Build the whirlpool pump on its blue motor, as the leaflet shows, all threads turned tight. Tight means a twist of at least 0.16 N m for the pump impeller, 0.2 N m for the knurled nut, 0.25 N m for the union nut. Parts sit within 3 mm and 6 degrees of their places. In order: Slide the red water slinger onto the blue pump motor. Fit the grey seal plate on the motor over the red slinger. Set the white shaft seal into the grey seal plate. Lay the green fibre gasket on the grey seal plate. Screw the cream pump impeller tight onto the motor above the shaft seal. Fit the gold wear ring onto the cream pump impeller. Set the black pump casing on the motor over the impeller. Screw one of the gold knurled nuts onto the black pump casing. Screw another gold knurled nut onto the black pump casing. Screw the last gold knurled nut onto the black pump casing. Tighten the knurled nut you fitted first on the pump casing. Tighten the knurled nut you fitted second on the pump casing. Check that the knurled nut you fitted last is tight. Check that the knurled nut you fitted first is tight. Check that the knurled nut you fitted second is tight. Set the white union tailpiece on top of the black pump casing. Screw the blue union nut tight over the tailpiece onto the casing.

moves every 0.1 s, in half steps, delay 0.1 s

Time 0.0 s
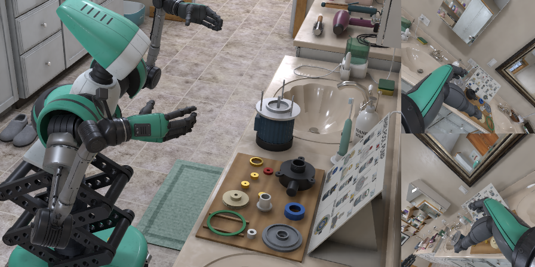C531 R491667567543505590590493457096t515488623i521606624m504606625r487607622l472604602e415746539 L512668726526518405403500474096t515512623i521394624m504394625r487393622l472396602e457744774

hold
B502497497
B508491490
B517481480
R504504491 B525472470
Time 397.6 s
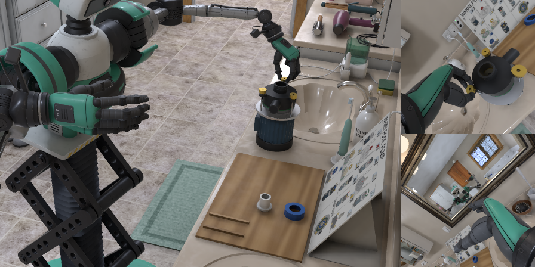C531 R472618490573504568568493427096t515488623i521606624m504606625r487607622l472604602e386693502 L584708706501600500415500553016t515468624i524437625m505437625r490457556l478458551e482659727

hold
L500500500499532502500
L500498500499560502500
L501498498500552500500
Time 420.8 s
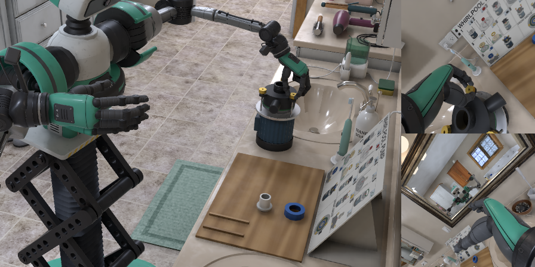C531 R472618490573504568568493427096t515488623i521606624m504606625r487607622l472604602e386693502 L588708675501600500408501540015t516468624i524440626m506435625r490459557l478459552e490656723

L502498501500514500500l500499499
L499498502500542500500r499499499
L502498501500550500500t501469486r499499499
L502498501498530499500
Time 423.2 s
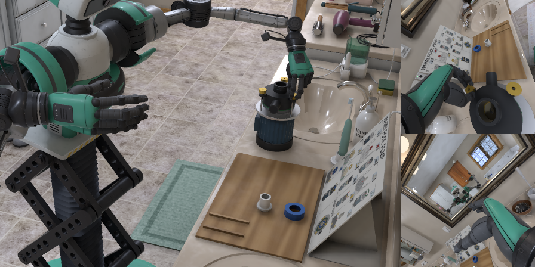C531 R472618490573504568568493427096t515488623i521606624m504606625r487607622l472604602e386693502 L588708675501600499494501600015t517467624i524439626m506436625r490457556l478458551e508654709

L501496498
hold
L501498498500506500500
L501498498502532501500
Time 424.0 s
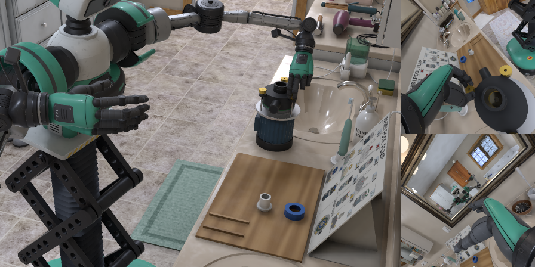C531 R472618490573504568568493427096t515488623i521606624m504606625r487607622l472604602e386693502 L588708675501600499525501597015t517467624i524439626m506436625r490457556l478458551e516654701

hold
L501496498500528500500
L503496499502550501500
L502496496502542501500
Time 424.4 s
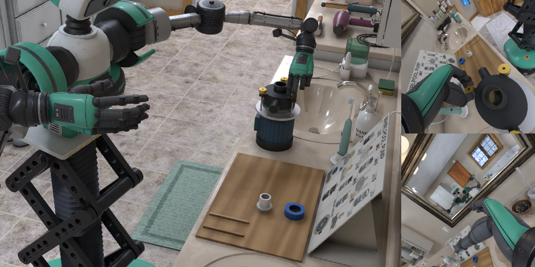C531 R472618490573504568568493427096t515488623i521606624m504606625r487607622l472604602e386693502 L588708676501600499538500593015t516467624i524439626m506436625r490457556l478458551e520655693

hold
hold
Lt496470487i497518493
Lt497477491i497514495m500509496
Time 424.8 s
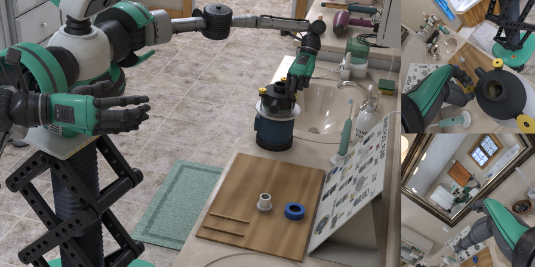C531 R472618490573504568568493427096t515488623i521606624m504606625r487607622l472604602e386693502 L588709676501600500549500587015t517467624i524439626m506436625r490457556l478458551e522655690

L501496498500496500500t498492498i499505499m500503499
L501496498500484500500t500501500i500499500m500499500e488492523
L501498498501450498500t500501500i500499500m500499500
L498500499499416497500t499501500i500498500m500498500
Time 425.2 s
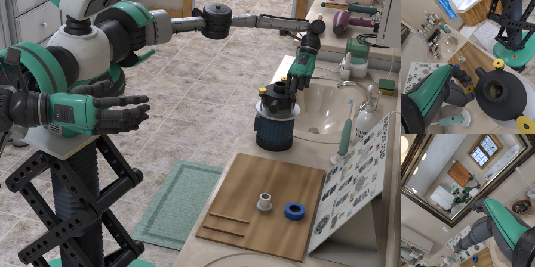C531 R472618490573504568568493427096t515488623i521606624m504606625r487607622l472604602e386693502 L588708675501600500545500589017t517469625i525438626m506435625r490457556l478458551e521654692

L497498501498398499500t499501500i499498500m500498500
L496498498496392498500t500505499i499494499m500494500r500501501l500501501
L499500497498392499500t500507499i499493499r500500503l500500503
L497498497498392499500t499505499i500495499m500497500r500501504l500501504
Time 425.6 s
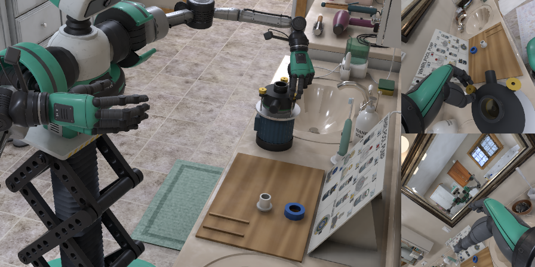C531 R472618490573504568568493427096t515488623i521606624m504606625r487607622l472604602e386693502 L588708675501600501482499598024t516472625i524434626m506432625r490457556l478458551e506654712

L499498497497398497500t499502500i500498500m500501500r500503504l501502506
L498500499497402497500r500503504
L500500500499406497500i500501500r500502504l500501502
L500498500500406500500i500501500r500500502l500500502
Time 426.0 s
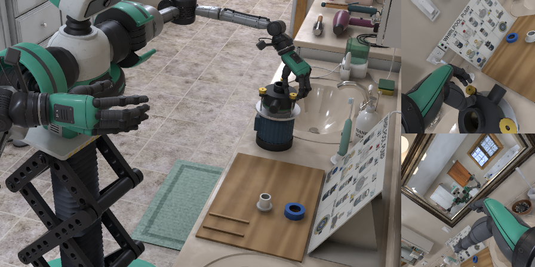C531 R472618490573504568568493427096t515488623i521606624m504606625r487607622l472604602e386694502 L588708675501600499416501555032t516477624i524429625m506430625r490461562l478460557e491655723

L501498498500404500500r500500502
L501500498501398498500
L502500501501412498500r500500502
L502498501501450498500r500499501
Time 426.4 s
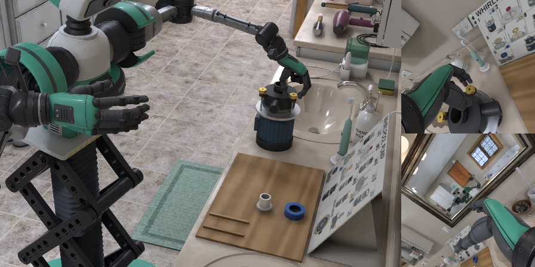C531 R472618490573504568568493427096t515488623i521606624m504606625r487607622l472604602e386694502 L588708675501600499400501499031t516477624i524430625m506430625r490461564l478460559e492655722

Lr500499501l501501501
hold
hold
hold
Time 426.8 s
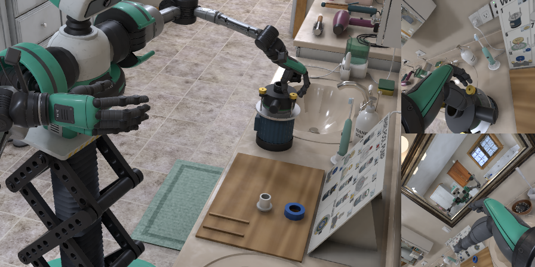C531 R472618490573504568568493427096t515488623i521606624m504606625r487607622l472604602e386694502 L588708675502600499403502477031t516477624i524430625m506430625r490460566l479461560e494655721

hold
L500502500
L499502502
hold
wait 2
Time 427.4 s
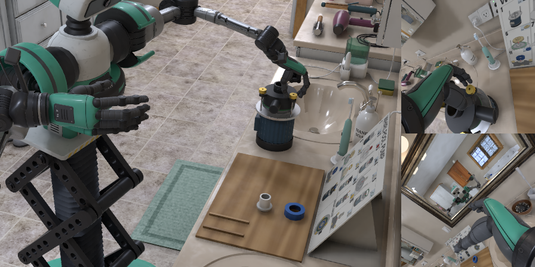C531 R472618490573504568568493427096t515488623i521606624m504606625r487607622l472604602e386694502 L588708675501600499403501477031t516477624i524430625m506430625r490460566l479461560e494655721

Lt499496500i500504500m500504500
hold
Li500505500m500504500
Lt500497500i500505500m500504500
Lt500497500i500505500m500504500
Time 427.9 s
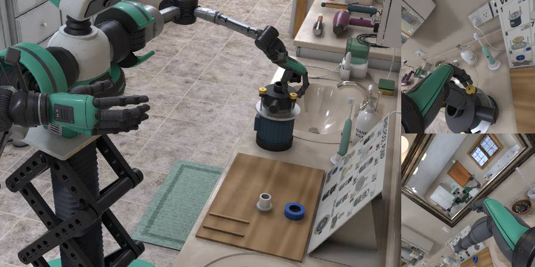C531 R472618490573504568568493427096t515488623i521606624m504606625r487607622l472604602e386694502 L588708675501600499403501477023t515473624i524435625m506434625r490460566l479461560e494655721

Lt500497500i499500500m500499500
Lt500499500i500499500
Lt501491497i499506498m500505498r500500499l500500499
Lt502479493i498513496m500512496r500500497l500500497
L500500500t502477492i498514496m500513496l501500497
L500500500500504500500t502480493i498512496m500511496r500500497
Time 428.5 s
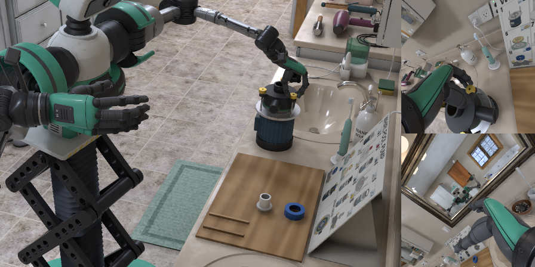C531 R472618490573504568568493427096t515488623i521606624m504606625r487607622l472604602e386694502 L588708675502600499403501477018t515469623i524437625m506436625r490460565l479461559e494655721

L498498499502510501500r500500497l501499497
L498498499501524503500m499510496
L498500499499542502500t501478492i498513496m499511495r500500497l500500498
L498500499500544500500t501475490i498514495m499512494r500499497l500500498
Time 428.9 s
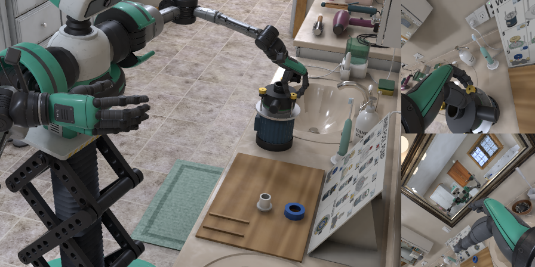C531 R472618490573504568568493427096t515488623i521606624m504606625r487607622l472604602e386694502 L588708675501600500401501485017t517469624i523437625m506437625r490460561l479460555e494655721

L498498499500526500500t500472488i498516494m500513494l500500498
L499498497500510500500i498517494r500499498l500499498
Lt497472489r500499498l500499498
hold
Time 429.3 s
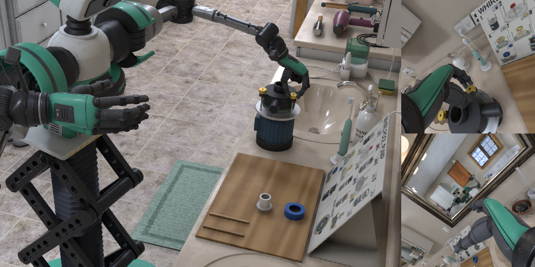C531 R472618490573504568568493427096t515488623i521606624m504606625r487607622l472604602e386694502 L588708675501600500400501505016t519468623i524437625m506438624r490459558l479460553e492655722

L499500497500514500500
L499500497500542500500t496472488r499499499l500499499
L499500497498550499500
L499500497498532499500
